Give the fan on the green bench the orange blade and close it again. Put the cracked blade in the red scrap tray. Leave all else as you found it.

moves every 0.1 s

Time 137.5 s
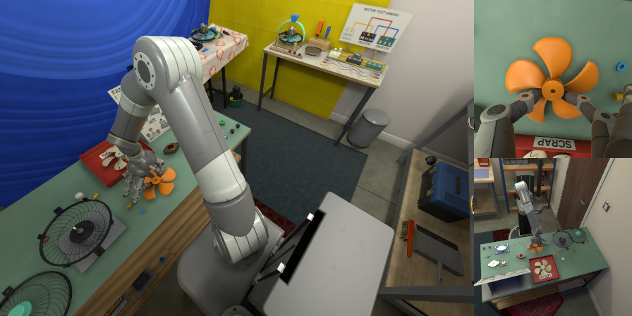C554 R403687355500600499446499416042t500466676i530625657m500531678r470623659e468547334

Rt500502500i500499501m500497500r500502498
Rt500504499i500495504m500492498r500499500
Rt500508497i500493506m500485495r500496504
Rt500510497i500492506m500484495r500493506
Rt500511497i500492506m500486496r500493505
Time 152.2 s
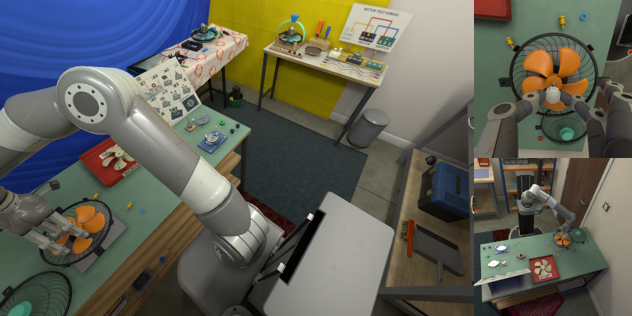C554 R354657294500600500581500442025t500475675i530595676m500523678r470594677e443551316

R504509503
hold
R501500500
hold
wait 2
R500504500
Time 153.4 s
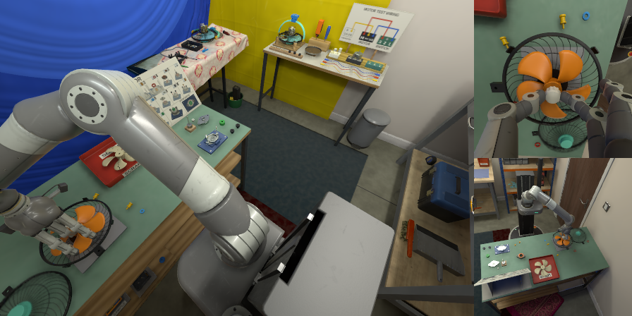C554 R355662294501600500582500442025t500475675i530595676m500523678r470594677e442553318

R500503500
R500501500
hold
hold
R500500500500509500500
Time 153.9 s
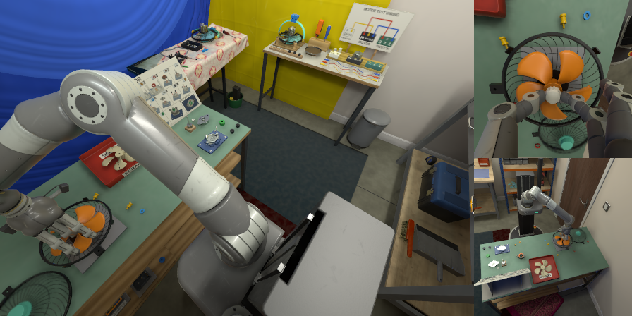C554 R355663294501600500581500441025t500475675i530595676m500523678r470594677e442554318

R500500500500520500500
R500500500501534500500e500497495
R500501500501545500500
R500501500500549501500
R500500500500550501500
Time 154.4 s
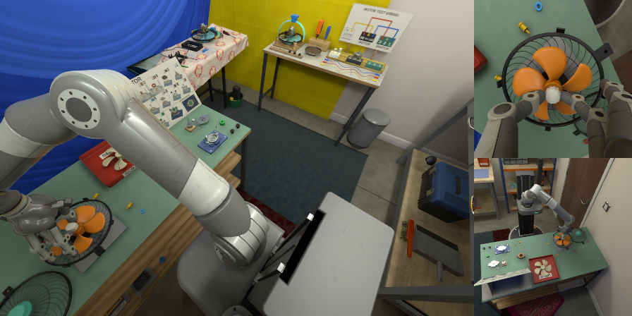C554 R355663294500600500518500402025t500475675i530595676m500522678r470594677e442551314

R500500500500551500500
R500500500500551500500
R500500500500551500500
R500500500500552500500
R500500500500553500500
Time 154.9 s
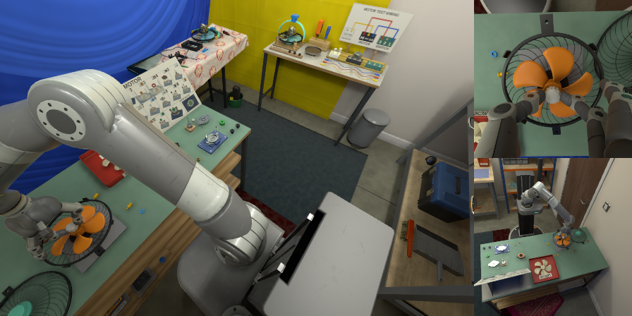C554 R355663294500600500428500431025t500475675i530595676m500522678r470594677e442548307

R501500500500553500500
R501500500500553500500
R501500500500553500500
R501500500500553500500
R501500500501553500500
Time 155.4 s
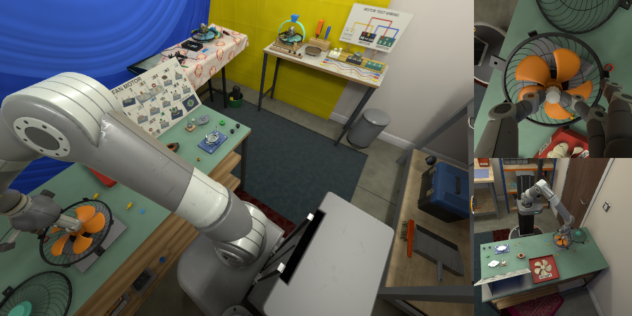C554 R355663294500600500403500525025t500475675i530595676m500523678r470594677e441546299

R501500500501553500500
R501500500500553500500
R501500500500553500500
R501500500500553500500e500499490
R501500500500552501500
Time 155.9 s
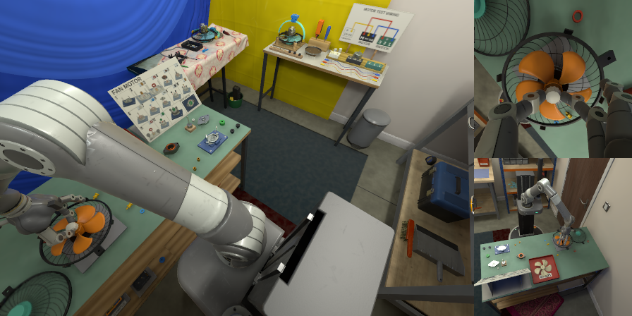C554 R355663294500600500470500596025t500475675i530595676m500523678r470594677e441545292

R501500500500552500500
R500500500500553500500
R500500500500553500500
R501500500500553500500
R500500499501553500500
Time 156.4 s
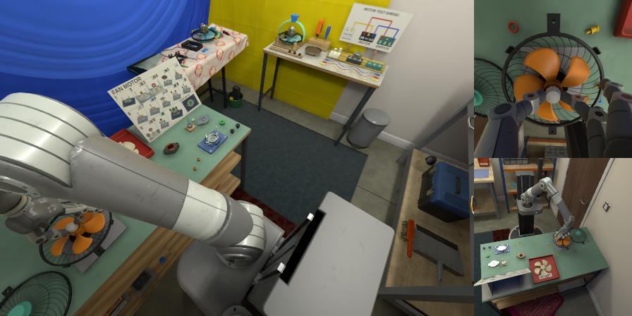C554 R355663294500600500566500576025t500475675i530595676m500523678r470594677e440545284

R500500499501553500500
R501500500500553500500
R501500500500553500500
R500500500500553500500t500509497m500485494
R500500500500543500500t500504499m500493498
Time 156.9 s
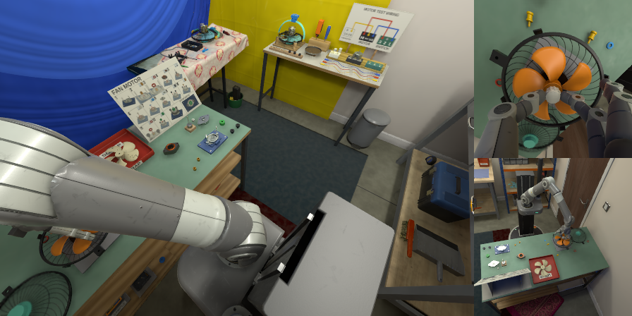C554 R355663294500600500599500486025t500475675i530595676m500523678r470594677e439546275

R500500500501530500500t500499500m500501500
R500500500501517500500t500498500m500502500
Rt500497500m500503500
Rt500496500m500503500
Rm500503500
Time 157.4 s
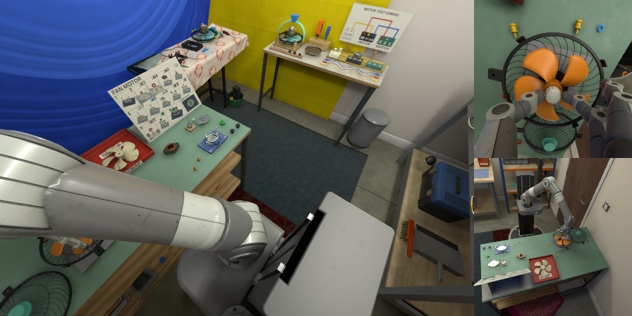C554 R355663294500600501594500465033t500471676i530595676m500527678r470594677e439546272

Ri500514493m500503500r500514493
Rt500498500i500520489r500519489
R500500500500494500500i500522486r500518489
R500500500500485500500i500514490m500501500r500515489
R500499500500470500500i500510492r500513490
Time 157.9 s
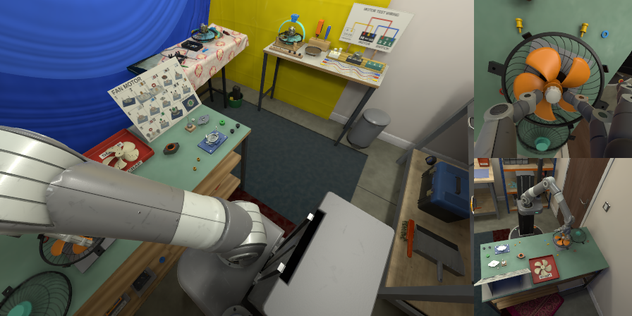C554 R355663294500600501598500481037t500468676i530619662m500529678r470617663e439546273

R501499500500456500500i500507494
R501500500499450500500r500505496
R500500500499449500500r500502498
R500500501500449500500
R500499501500448500500r500501499
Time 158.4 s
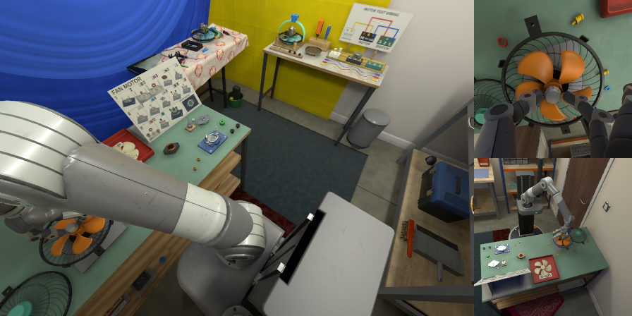C554 R355663294500600501572499570038t500468676i530624657m500529678r470624657e440545281

R500499500500448500500
R500500500500448500500
R500501500500449499500
R500500500500449499500
R500500500499448500500
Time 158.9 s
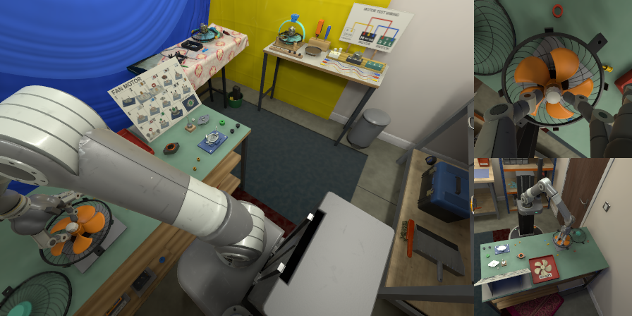C554 R355663294500600501480499598038t500468676i530624657m500529678r470625657e441545288

R501500501499448500500
R501500501500448500500
R500500500500449500500
R500499500500449500500
R500499500500448499500
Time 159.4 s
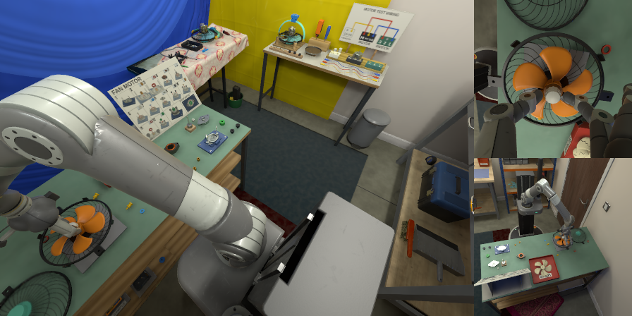C554 R355663294500600501407500536038t500468676i530624657m500529678r470625657e441545295

R501500500500448499500
R500500500499449500500
R500500501499449500500e501504518
R500500501500448500500
R500500500500448500500
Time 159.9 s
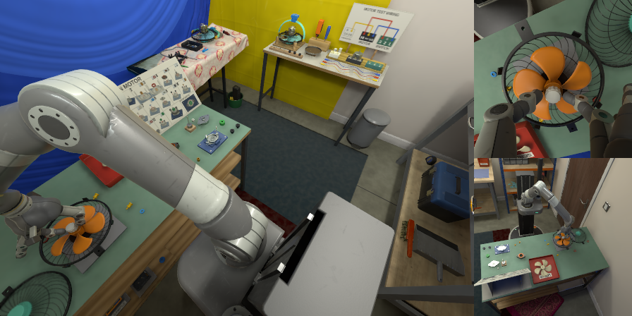C554 R355663294500600500419500441038t500468676i530624657m500529678r470625657e442547304

R500500499500449500500
R501500500500449500500
R500500501500448499500
R500500501500448500500
R500500500500449500500
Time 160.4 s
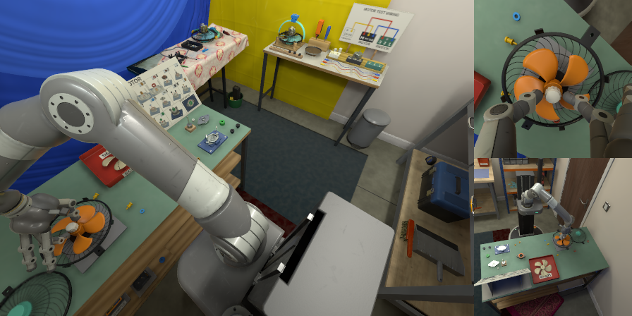C554 R355663294500600500505500400038t500468676i530624657m500529678r470625657e442550311

R501500500500449500500
R500500500500448500500
R500500500500448500500
R500500500500449500500t500501500m500498500
R500500500500458500500t500505500m500495500
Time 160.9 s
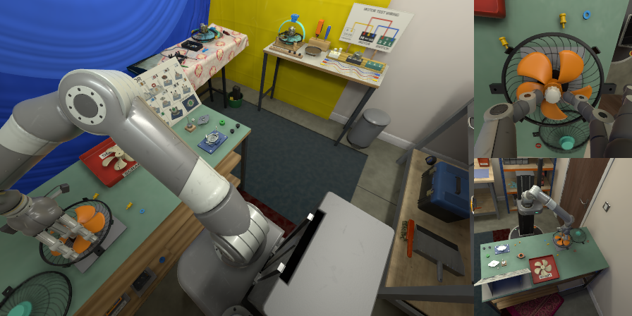C554 R355663294500600500586500449037t500469676i530624657m500529678r470625657e442553317

R500500500500471500500
R500500500500491500500t500505500m500495500e499503505
R500500500500510500500t500505500m500495500
R500500500500528500500t500501500m500499500
R500500500500543500500t500503499i500498502m500495498r500497502
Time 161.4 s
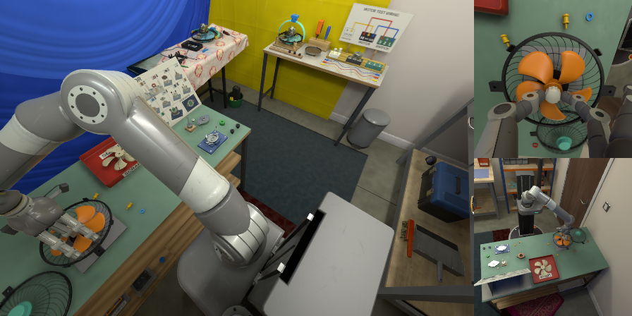C554 R355664294500600500579500438028t500473676i530624657m500524678r470625657e442554318

R500500500500549500500t500504498i500493506m500492497r500493506
R500500500500550500500i500493506r500492506
R501500500500551500500t500505499i500492506m500492498r500492506
R501500500500551500500i500492506r500492506
R500499500500551500500i500492506r500493505
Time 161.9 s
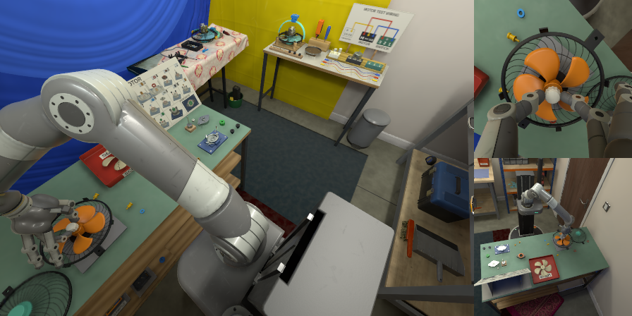C554 R355664294500600500493500400026t500474676i530614666m500523678r470613666e442550311

R501499500500552500500i500492505r500493505
R501500500500552500500i500493505r500492505
R501500500500553500500i500494503r500492505
R501500500500553500500i500495503r500492504e500497489
R501500500500553500500
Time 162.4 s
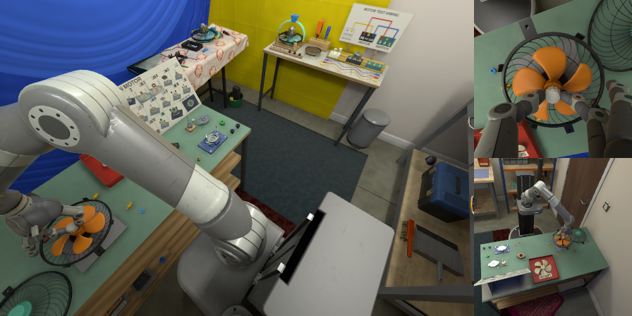C554 R355664294500600500412500453026t500474676i530604672m500524678r470602673e442547304

R501500500500553500500i500496502
R501500500500553500500
R500500500500552500500
R500500500500552500500
R501500500500553500500
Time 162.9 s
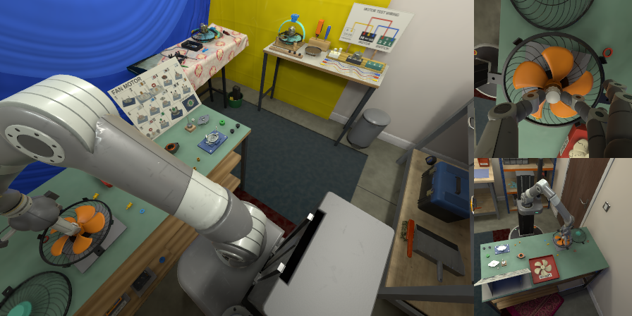C554 R355664294500600500413500550026t500474676i530600674m500524678r470600673e441546296

R501500500501553500500
R500500499501553500500
R500500499500553500500
R500500500500553501500
R500500500500553501500
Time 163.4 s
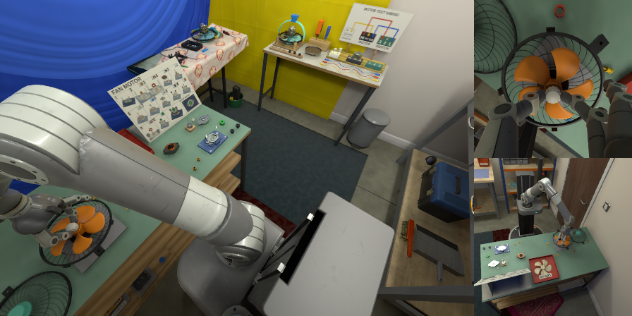C554 R355664294500600500497500600026t500474676i530600674m500524678r470600673e441545288

R500500500500553500500
R500500500500553500500e498500489
R500500500501552500500
R500500500501552500500
R500500500500553500500
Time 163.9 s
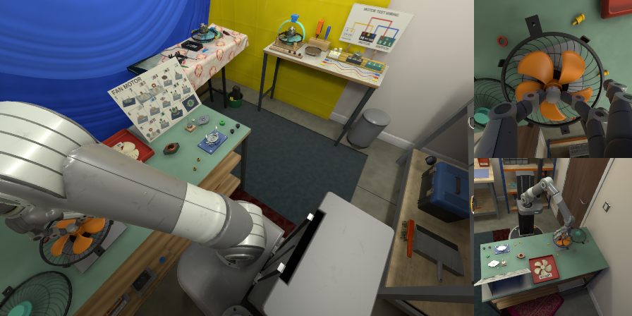C554 R355664294500600500583499555026t500474676i530600674m500524678r470600673e440545281

R500500500500553500500
R500500500500547500500t500503499m500496499
R500500500500534500500t500501500m500499500
R501500500500520500500t500499500m500501500
R501500500501509500500t500497500m500502500
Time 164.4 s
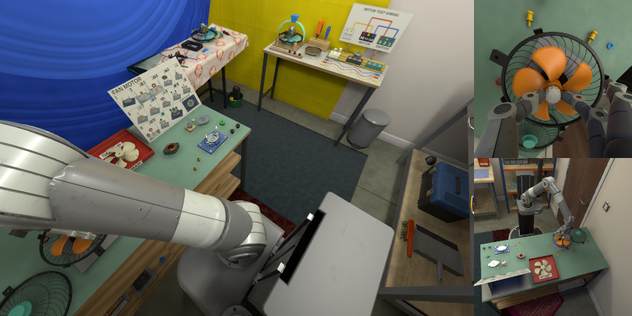C554 R355664294500600500600500493029t500473676i530600674m500525679r470600673e439546275

Rt500496500m500504500
Rt500495500i500506497m500505500r500506497
Ri500515491r500515491
Rt500498500i500516490m500502500r500518489
R500500500500499500500i500514490r500516489
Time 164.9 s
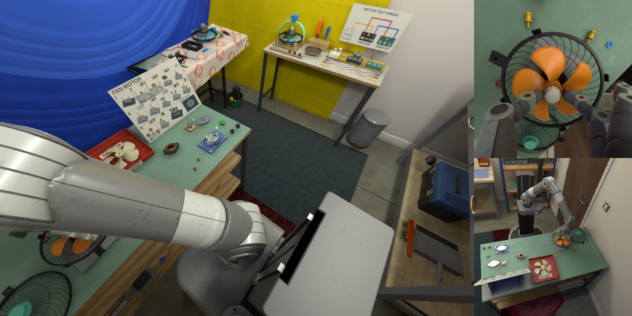C554 R355664294500600501600500492039t500468676i530615665m500530679r470616664e439546274

R500500500500492500500i500511491r500510493
R500500500499482500500r500506495
R500500500499467500500i500505496r500503497
R500500501500454500500r500501499
R500499500500448500500r500505496
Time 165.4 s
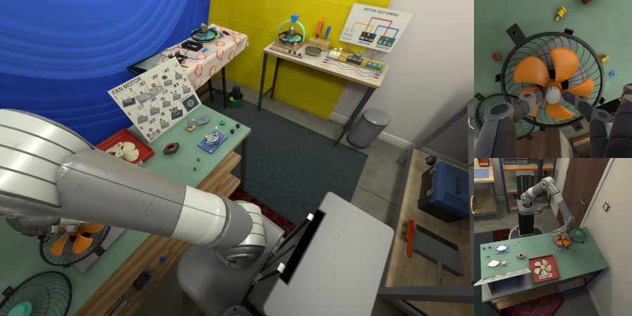C554 R355664294500600500588499548039t500468676i530625657m500530679r470621660e439545278

R500499500500447500500r500505496
R500500500500447500500
R500500500499447500500
R500500500499447500500
R500500501500448500500e502500518
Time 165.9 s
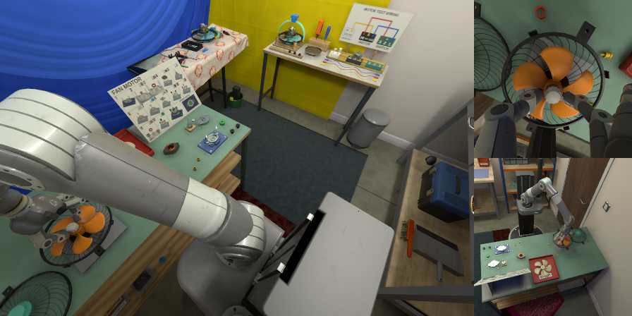C554 R355664294500600500504500600039t500468676i530625657m500530679r470624658e440545286

R501500500500448500500
R501500500500447500500
R500500500500447499500
R500500500500448499500
R500500500499448500500
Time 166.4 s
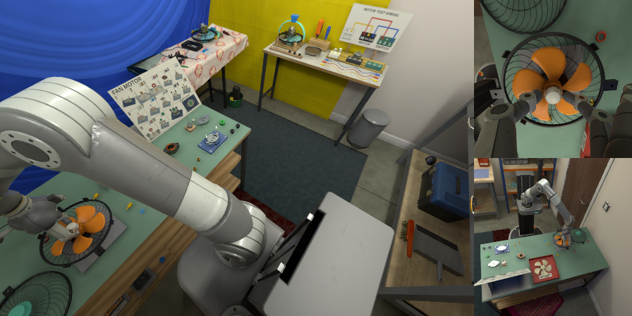C554 R355664294500600501417500556039t500468676i530625657m500530679r470623658e441546294

R501499500499447500500
R500499501500447500500
R500500500500448500500
R500500500500448499500
R501500501500447499500
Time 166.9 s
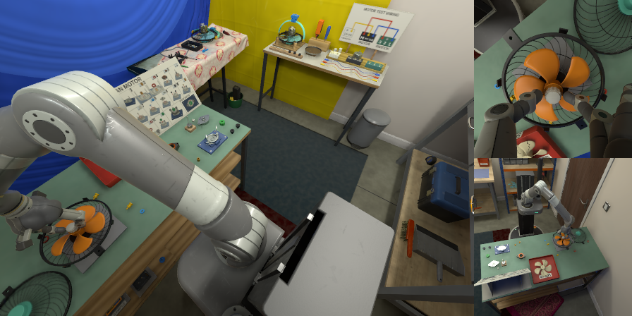C554 R355664294500600500409501459039t500468676i530625657m500530679r470623658e441547302

R500500501500447500500
R500500500500448500500
R500500500500448500500
R500500500500447500500
R500500500500448500500
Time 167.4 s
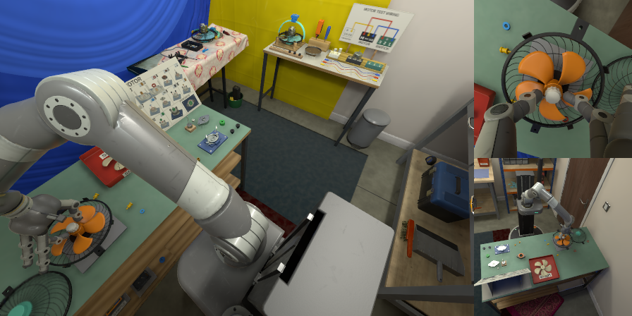C554 R355664294500600500487500401039t500468676i530625657m500530679r470623658e442549309

R500500500500449500500e500508516
R500500500500450499500
R500500501500450499500
R500500500500450500500
R500500500500450500500t500502500m500498500r500501499
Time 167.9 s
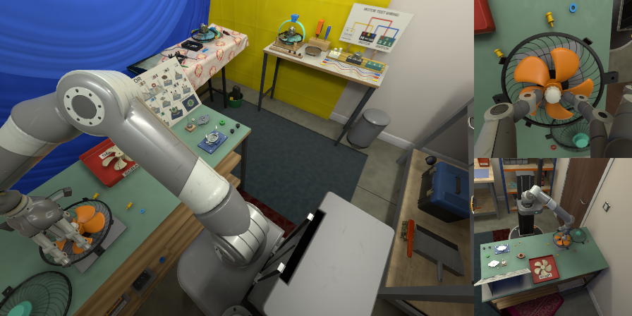C554 R355664294500600501574500433039t500468676i530625657m500530679r470623658e442553317

R500500500500458500500t500506500m500494500
R500500500500470500500
R501500500500488500500t500506500m500494500r500502498
R500500500500507500500t500503499m500498499
R500500500500526500500t500504499i500499501m500494498r500501499
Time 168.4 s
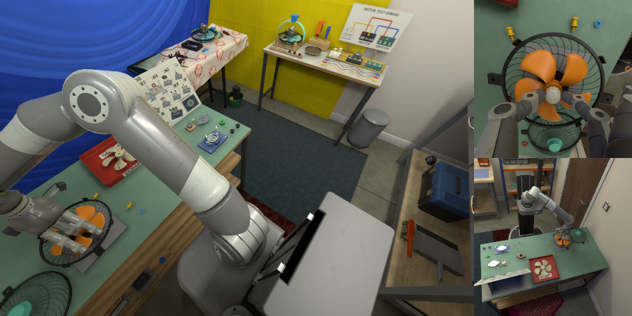C554 R355664294500600500588500453029t500473676i530625657m500525679r470622659e442554319

R500500499500541500500t500505498i500495504m500491497r500497503
R501500500500549500500i500492507r500494505
R500500500500551500500t500506498i500493506r500493506
R500499500500551500500i500492506r500493505
R501499500500551500500r500495504
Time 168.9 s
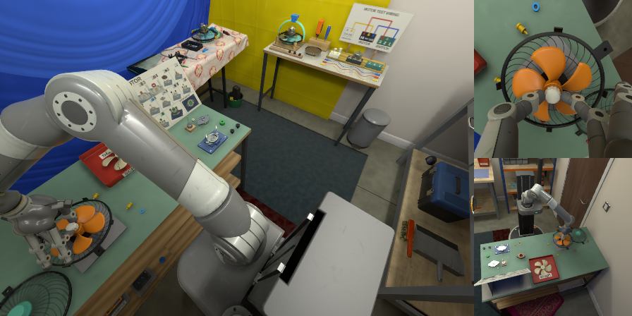C554 R355664294501600500515500401026t500474676i530614666m500523678r470612667e442551313

R501500500500550500500i500495503r500497502e500495491
R501500500500550500500i500494504
R501499500500551500500i500493504
R501499500500551500500i500493504r500498501
R501500500501550500500
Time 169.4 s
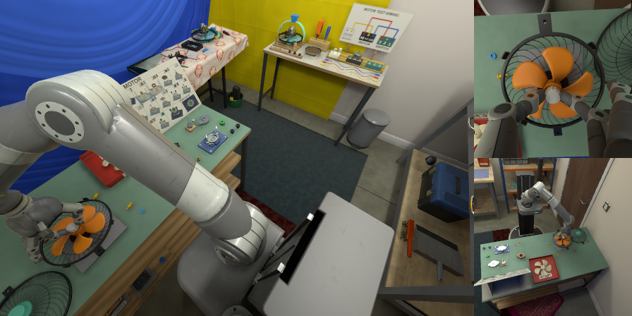C554 R355664294500600500427500432026t500474676i530605671m500523678r470610669e442548306

R501500500501550500500i500495503r500496502
R500499500500550500500r500496502
R501499500500551501500r500496502
R501500500500551501500r500495503
R501500500500550500500
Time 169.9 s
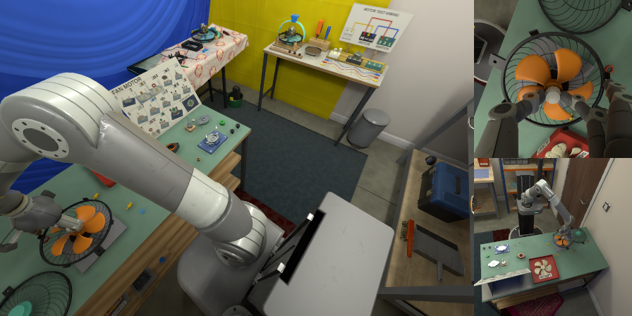C554 R355664294500600500402500522026t500475676i530601674m500524678r470603672e441546299

R500500500500550500500i500499500r500496502
R500499500500550500500
R500499500500551500500
R500500500500551500500e499499490
R500499500500550500500
